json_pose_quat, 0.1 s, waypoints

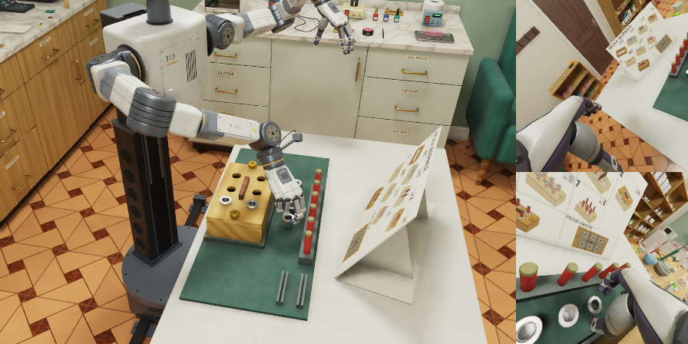R 618 -98 927, 0 0 -100, 96 -29 0, 46, tips 15 16 124, 24 77 125, 6 78 125, -10 41 66, -21 39 59. L 403 425 1193, 0 0 -100, -100 0 0, 96, tips 15 12 123, 21 -106 124, 4 -106 125, -13 -107 122, -28 -104 102. Base. Camera 1189 -981 1810, -50 64 -58, 78 62 2
{"right": {"position": [0.618, -0.098, 0.927], "rotation": [0.002, 0.805, 0.594, -0.001], "gripper": 0.046, "thumb": [0.015, 0.016, 0.124], "index": [0.024, 0.077, 0.125], "middle": [0.006, 0.078, 0.125], "ring": [-0.010, 0.041, 0.066], "little": [-0.021, 0.039, 0.059]}, "left": {"position": [0.403, 0.425, 1.193], "rotation": [0.000, -0.707, 0.707, 0.000], "gripper": 0.096, "thumb": [0.015, 0.012, 0.123], "index": [0.021, -0.106, 0.124], "middle": [0.004, -0.106, 0.125], "ring": [-0.013, -0.107, 0.122], "little": [-0.028, -0.104, 0.102]}, "base": [0.000, 0.000, 0.000]}

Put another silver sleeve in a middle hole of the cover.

{"right": {"position": [0.618, -0.098, 0.923], "rotation": [-0.001, 0.808, 0.589, -0.001], "gripper": 0.047, "little": [-0.022, 0.039, 0.059]}, "base": [0.000, 0.000, 0.001]}
